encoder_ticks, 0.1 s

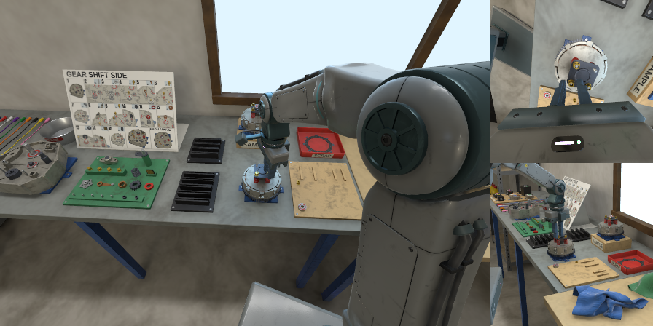R joints -31 18 5 107 -2 55 -92, 439 264 117, 0 0 -100, 79 61 0, 21. Torso joints 425. Base. Head 21 46. Camera -1 178 617, 65 24 -72, 35 -94 0
1695,2248,2101,3263,2030,2679,1007,21,425,0,0,2048,2282,2575

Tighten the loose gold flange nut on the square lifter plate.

1747,2250,2163,3262,2008,2681,708,21,425,0,0,2048,2280,2575
